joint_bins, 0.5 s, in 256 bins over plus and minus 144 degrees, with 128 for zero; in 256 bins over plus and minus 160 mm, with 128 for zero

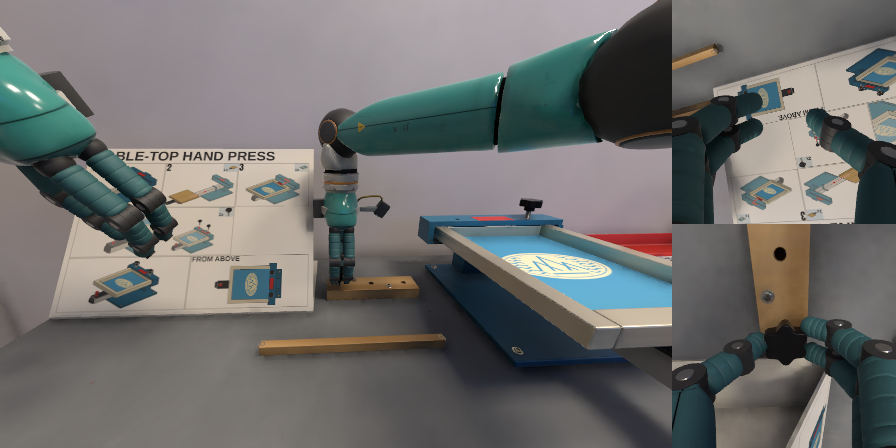R joints 88 22 -67 54 -101 87 48, 573 -32 870, 0 1 -100, -100 -1 0, 26, tips 0 -21 145, 12 21 147, -12 22 147. L joints 65 71 -42 135 68 -87 -37, 431 193 996, 45 -11 -88, 36 93 7, 34, tips 0 26 145, 12 -25 146, -12 -25 146. Torso joints 473. Base. Camera 201 -5 1071, 96 -5 -29, -5 -100 0

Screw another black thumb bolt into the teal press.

131 130 129 130 130 132 129 20 128 124 131 128 129 129 128 129 129 128 128 128 128 128 128 128 69 128 128 128 128 128 128 128 128 128 128 128 128 128
